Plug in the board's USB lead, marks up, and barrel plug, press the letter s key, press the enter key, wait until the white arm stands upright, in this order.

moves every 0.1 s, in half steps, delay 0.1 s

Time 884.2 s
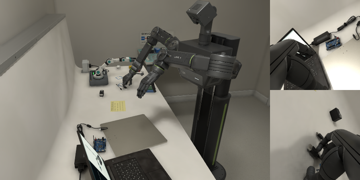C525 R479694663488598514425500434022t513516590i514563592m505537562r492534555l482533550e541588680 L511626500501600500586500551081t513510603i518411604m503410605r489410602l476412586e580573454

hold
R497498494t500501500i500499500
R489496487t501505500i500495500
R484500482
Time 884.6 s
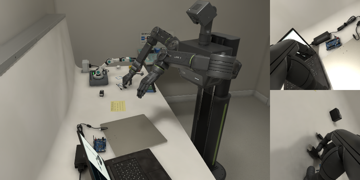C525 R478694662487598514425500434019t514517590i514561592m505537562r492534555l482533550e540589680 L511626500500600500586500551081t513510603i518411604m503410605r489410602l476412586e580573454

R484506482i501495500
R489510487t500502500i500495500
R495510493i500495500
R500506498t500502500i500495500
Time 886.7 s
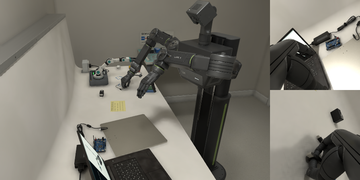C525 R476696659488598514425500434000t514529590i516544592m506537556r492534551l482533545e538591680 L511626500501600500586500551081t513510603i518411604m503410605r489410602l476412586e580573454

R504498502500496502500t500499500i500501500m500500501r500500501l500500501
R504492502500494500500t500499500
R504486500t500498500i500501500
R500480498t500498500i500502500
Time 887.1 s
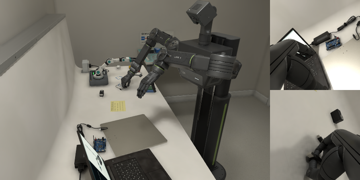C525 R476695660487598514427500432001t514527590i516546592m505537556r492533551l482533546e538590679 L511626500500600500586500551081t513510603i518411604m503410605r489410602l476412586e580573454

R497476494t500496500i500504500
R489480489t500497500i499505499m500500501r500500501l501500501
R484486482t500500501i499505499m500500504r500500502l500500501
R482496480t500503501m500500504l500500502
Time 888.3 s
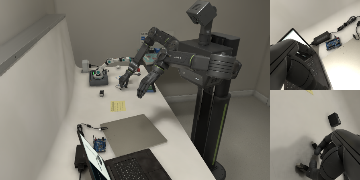C525 R473693657487598514427500432004t514528590i515553591m506536562r492533555l482533550e536589678 L511626500500600500586500551081t513510603i518411604m503410605r489410602l476412586e580573454

R518506514
R514506514
R515502512
R511500507
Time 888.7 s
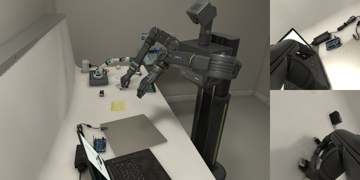C525 R476694660487598514427500431006t515526590i515553591m506536562r492533555l482533550e538589679 L511626500501600500586500551081t513510603i518411604m503410605r489410602l476412586e580573454

hold
Rt500501500
hold
hold
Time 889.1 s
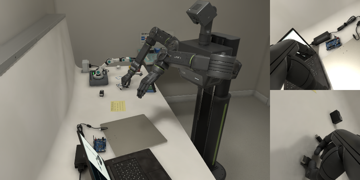C525 R477694661487598514427500431006t515526590i515553591m506536562r492533555l482533550e538589679 L511626500500600500586500551081t513510603i518411604m503410605r489410602l476412586e580573454

hold
hold
hold
hold
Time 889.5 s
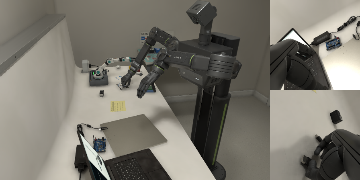C525 R477694661487598514427500431005t515527590i515553591m506536562r492533555l482533550e538589679 L511626500501600500586500551081t513510603i518411604m503410605r489410602l476412586e580573454

hold
hold
hold
hold
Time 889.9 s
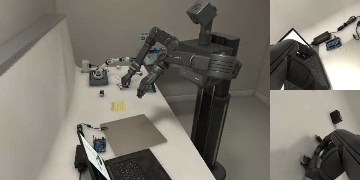C525 R477694661487598514427500431005t515527590i515553591m506536562r492533555l482533550e538589679 L511626500501600500586500551081t513510603i518411604m503410605r489410602l476412586e580573454

hold
hold
hold
R506498501
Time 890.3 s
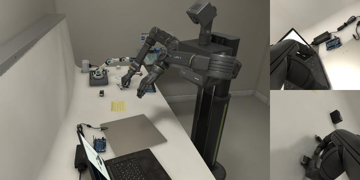C525 R477694661487598514427500431005t515527590i515553591m506536562r492533555l482533550e538589679 L511626500501600500586500551081t513510603i518411604m503410605r489410602l476412586e580573454

R508500503
R509500505
R509502507
R507504507e511510505
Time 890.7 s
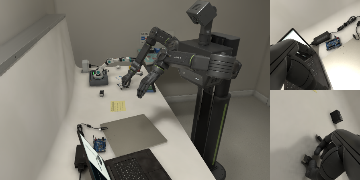C525 R477694661487598514427500431005t515527590i515553591m506536562r492533555l482533550e538589679 L511626500501600500586500551081t513510603i518411604m503410605r489410602l476412586e580573454

R507506505e511512505
R506506503t500498501e504510502
R506508501e498506500
Rt500496503e496508500
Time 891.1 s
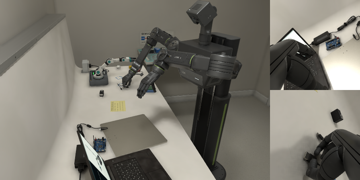C525 R478695662487598514427500432003t514529588i515553591m506536562r492533555l482533550e540590680 L511626500500600500586500551081t513510603i518411604m503410605r489410602l476412586e580573454

R502506500
Rt501495504
Rt501494505
hold
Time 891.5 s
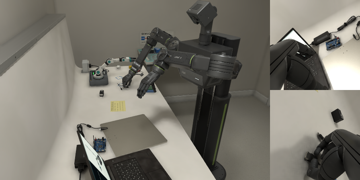C525 R478695662487598514427500432003t514529588i515553591m506536562r492533555l482533550e540590680 L511626500500600500586500551081t513510603i518411604m503410605r489410602l476412586e580573454

Rt501493506
Rt502492506
Rt502492506
Rt502491506
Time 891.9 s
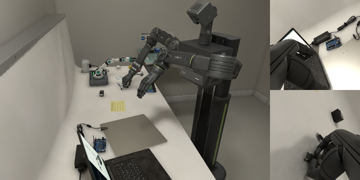C525 R478695662487598514427500432003t514529589i515553591m506536562r492533555l482533550e540590680 L511626500500600500586500551081t513510603i518411604m503410605r489410602l476412586e580573454

Rt502491506
Rt502491506
Rt502490506
Rt502490507
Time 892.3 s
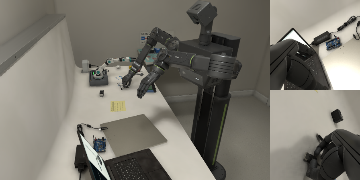C525 R478695662487598514427500431004t514528589i515553591m506536562r492533555l482533550e540590680 L511626500500600500586500551081t513510603i518411604m503410605r489410602l476412586e580573454

hold
Rt503489506
Rt503489506
hold
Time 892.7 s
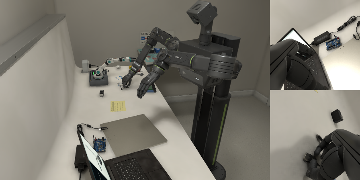C525 R478695662487598514427500431004t514528590i515553591m506536562r492533555l482533550e540590680 L512626500500600500586500551081t513510603i518411604m503410605r489410602l476412586e580573454

hold
hold
R505508505t503489505
hold
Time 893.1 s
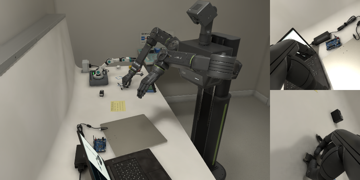C525 R478695662487598514427500431004t514528590i515553591m506536562r492533555l482533550e540590680 L511626500500600500586500551081t513510603i518411604m503410605r489410602l476412586e580573454

R507508505
R505508505t503489504
R504508502
Rt503491504
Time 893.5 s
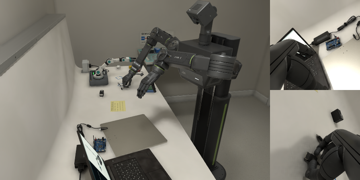C525 R479695663487598514427500432010t515522591i515553591m506536562r492533555l482533550e540590680 L511626500500600500586500551081t513510603i518411604m503410605r489410602l476412586e580573454

Rt499503499
Rt498506499
Rt498507498
Rt499506498
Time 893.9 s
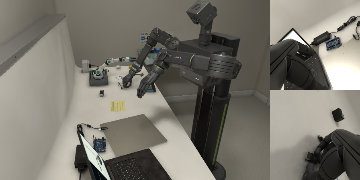C525 R479696663487598514427500432009t515523591i515553591m506536562r492533555l482533550e540590680 L511626500501600500586500551081t513510603i518411604m503410605r489410602l476412586e580573454

Rt499500500i500499500
Rt499499500i500498500m500500499r500501499
Rt500499500m500500498r500501498l500500499
hold
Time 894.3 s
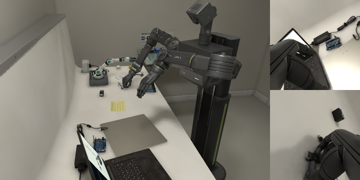C525 R479696662487598514427500431007t514524590i515552592m506536562r492534555l482533550e540590680 L511626500500600500586500551081t513510603i518411604m503410605r489410602l476412586e580573454

Rt500501500i500498500m500500498r500500498l501500498
hold
Rt500502499i500498499
hold
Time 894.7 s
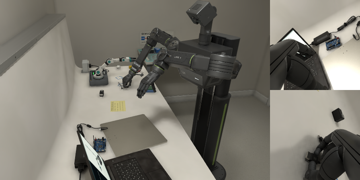C525 R478696662487598514427500431006t514524590i515551592m506536559r492534553l482533548e540590680 L511626500500600500586500551081t513510603i518411604m503410605r489410602l476412586e580573454

Rt500501500
hold
Rm500500501r500500501l500500501
Rt500504499i501496499
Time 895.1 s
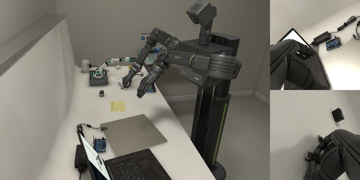C525 R479696662487598514427500431006t514525590i515551592m506536559r492534552l483533547e540590680 L511626500501600500586500551081t513510603i518411604m503410605r489410602l476412586e580573454

Rt500506497i501493497m500500498r500500499l500501499
Rt501508496i502492496r500500498l500500498
Rt501507497m500500497r500500498l500500498
Rt500507498m500500497r500500498l500500498
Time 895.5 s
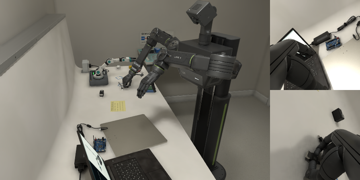C525 R478696662487598514427500431005t515526590i516550592m506536558r492534552l482533547e540590680 L511626500501600500586500551081t513510603i518411604m503410605r489410602l476412586e580573454

Ri501492496r500500498
Rm500500497r500500498l500501498
hold
Rt500507497m500501498r499501498l500501498
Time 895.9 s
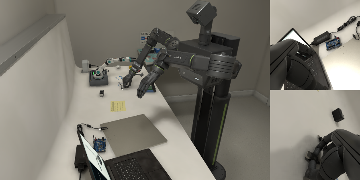C525 R479696662487598514427500431005t515526590i516550592m506537554r492534549l482534544e540590680 L511626500500600500586500551081t513510603i518411604m503410605r489410602l476412586e580573454

hold
Re492498497
Re487494494
Rr500501499e487494494
R502496498e487492494
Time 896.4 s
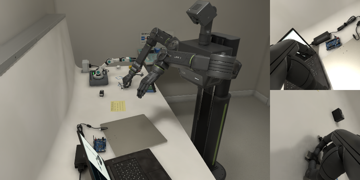C525 R479696663487598514427500432005t515526590i516550592m506537553r491535548l482535543e538589679 L511626500501600500586500551081t513510603i518411604m503410605r489410602l476412586e580573454

R502486498e493484495
R502470498e504478498
R505448491
R506424483
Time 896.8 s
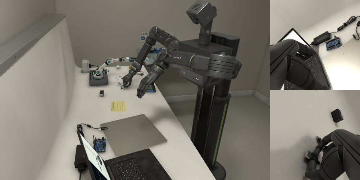C525 R478693662487598514427500432005t515526590i516550592m506537553r491536547l482535543e539585679 L511626500501600500586500551081t513510603i518411604m503410605r489410602l476412586e580573454

R509400473
R510384465 L505498495
R511376457 L516500482500504500500e523492491
R510378449 L532502464500508500500e551484480
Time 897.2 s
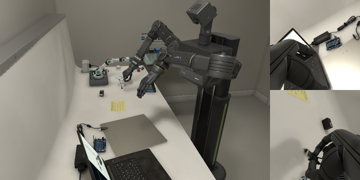C525 R480675658487598514427500432005t515526590i516550592m506537553r491536547l482535543e544569676 L511626500501600500586500550081t513510603i518411604m503410605r489410602l476412586e582573453

R510388433 L554504438500512502500e587486464
R510400415 L568506417500516502500e614506453
R510422396 L577508406500518500500e633528449
R510444384 L582510403502518500500e644546457
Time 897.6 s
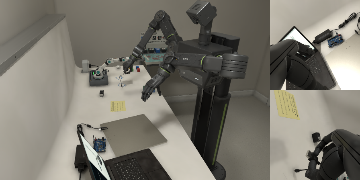C525 R481656645487598514427500432005t515526590i516550592m506537553r491536547l482535543e547553668 L520627489500600499590501543081t513510603i518411604m503410605r489410602l476412586e600573446

R507462376 L582510403500518500500e647554467
R505474372 L582510403500520500500
R505478370 L582508403500520498500
R505480370e450578530 L582510403500520498500
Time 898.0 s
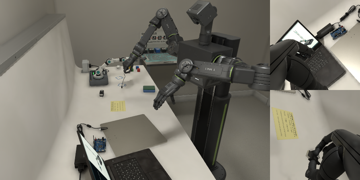C525 R482649623487598514427501432005t515526590i516550592m506537553r491536547l482535543e545557670 L535629471499600500595501532081t513510603i518411604m503410605r489410602l476412586e627584441

R506480368 L579508407500518500500
R506482368 L573508412498516500500
R507484372 L559506430498514500500
R510486378498502500500 L542506451498510498500
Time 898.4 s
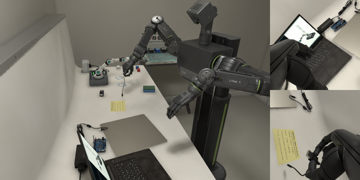C525 R483646599487598514427501431005t515526590i516550592m506537553r491536547l482535543e530576673 L548631455499600500598501521081t513510603i518411604m503410605r489410602l476412586e646595445

R512490401 L525502473
R513494425496504500500e431696450
R515496437496502500500e444618443 L504498496500500500500
R519496440e444540443
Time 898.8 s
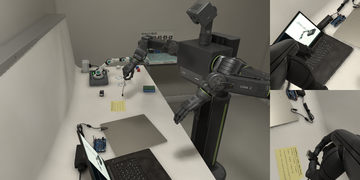C525 R485644582488598513426500433005t514526590i516550592m506537553r491536547l482535543e516610666 L552631450500600500598500518081t513510603i518411604m503410605r489410602l476412586e650597447

R521496438498500500500e442486447
R523498438e440454443
R525498439498502498500e441444441 L502500502
R525500439498502498500e443444437
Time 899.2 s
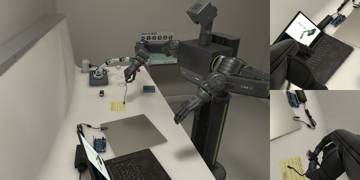C525 R488644570489599512426500433005t514526590i516550592m506537553r491536547l482535543e505605655 L553632449500600500598500518081t513510603i518411604m503410605r489410602l476412586e650597447

R531500425496502498500e437438416
R537502406496502498500e435428386
R543502388496504498500e434424359
R546502381495504495500e450428345
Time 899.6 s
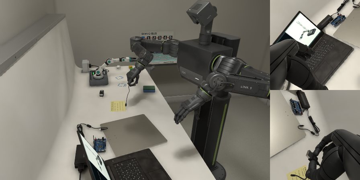C525 R494645556490599510425500434005t514526590i516550592m506537553r491536547l482535543e494594636 L553631450500600500598500518081t513510603i518411604m503410605r489410602l476412586e650596447

R548502381495504495500e468428341
R548502385495504495500t502507498e486428347
R542500402e502434367
R533500425496502498500e510446400
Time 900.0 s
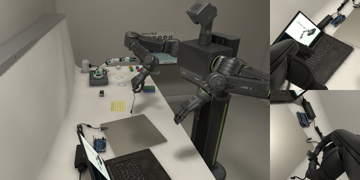C525 R502645534493599509423500436005t515526590i516550592m506537553r491536547l482535543e490581609 L553632449500600500598500518081t513510603i518411604m503410605r489410602l476412586e650597447

R520500454e511464437
R511498479
hold
hold
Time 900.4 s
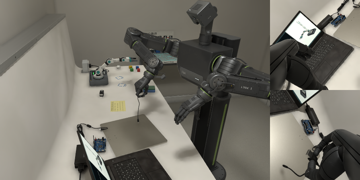C525 R505646526494600508422500437005t516526591i516550592m506537553r491536547l482535543e491576601 L553632449500600500598500518081t513510603i518411604m503410605r489410602l476412586e650597447

R500498502498500500500
hold
hold
R500500504
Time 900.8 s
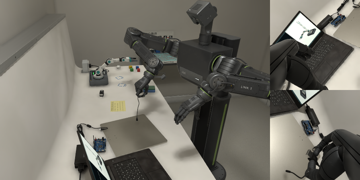C525 R505645526494600507422500437005t516526591i516550592m506537553r491536547l482535543e491576601 L553632449500600500598500518081t513510603i518411604m503410605r489410602l476412586e650597447

R499500506 L502496504
hold
hold
hold
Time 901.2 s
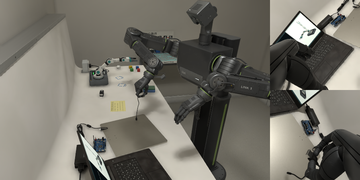C525 R505646526494600507422500437005t516526591i516550592m506537553r491536547l482535543e491576601 L553631450500600500598500518081t513510603i518411604m503410605r489410602l476412586e650597447

hold
hold
hold
hold
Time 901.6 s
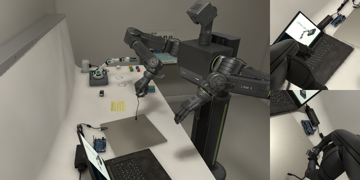C525 R505646526494600507422500437005t516526591i516550592m506537553r491536547l482535543e491576601 L553631450500600500598500518081t513510603i518411604m503410605r489410602l476412586e650597447

hold
hold
hold
hold
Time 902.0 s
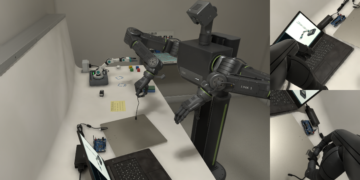C525 R505646526494600507422500437005t516526591i516550592m506537553r491536547l482535543e491576601 L553631450500600500598500518081t513510603i518411604m503410605r489410602l476412586e650597447

hold
B503505496
B508513489
B514524481
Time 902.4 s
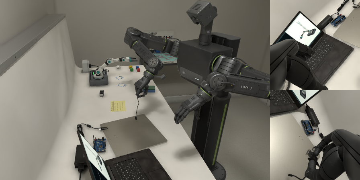C525 R505645526494600507422500437005t516526591i516550592m506537553r491536547l482535543e491576601 L552631450500600500598500518081t513510603i518411604m503410605r489410602l476412586e650597446

B520533474
B526542468
R500500496t500508496 B531548462
B534552458
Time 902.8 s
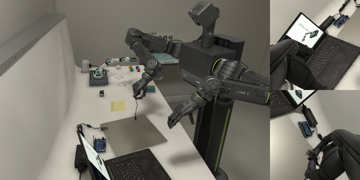C525 R501646518495600507418500443005t516526591i516550592m506537553r491536547l482535543e493577594 L543631438500600500599500510081t513510603i518411604m503410605r489410602l476412586e639597427

B535555456
B535556455
B535554456
B533551459
